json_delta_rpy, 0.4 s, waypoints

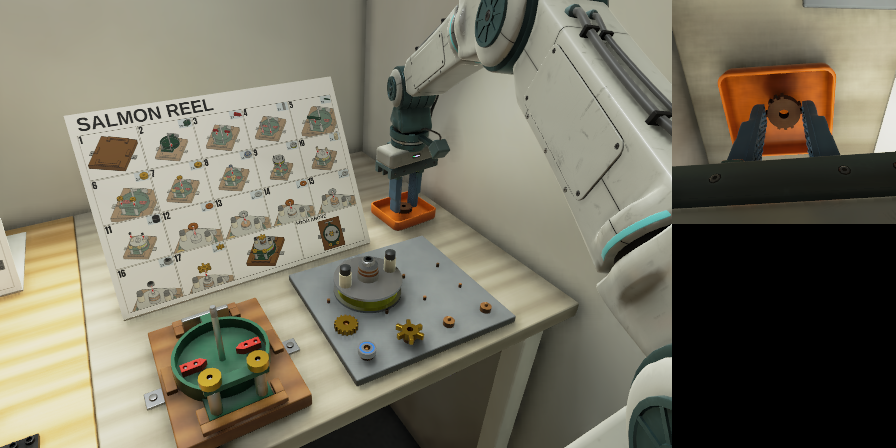R 683 -245 814, -1 0 -100, -5 100 0, 32. Base. Camera 53 256 1268, 74 -41 -53, -49 -87 -1

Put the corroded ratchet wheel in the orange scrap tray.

{"arm": {"position": {"x": -0.2, "y": 0.5, "z": -14.6}, "grip": 0.20}}
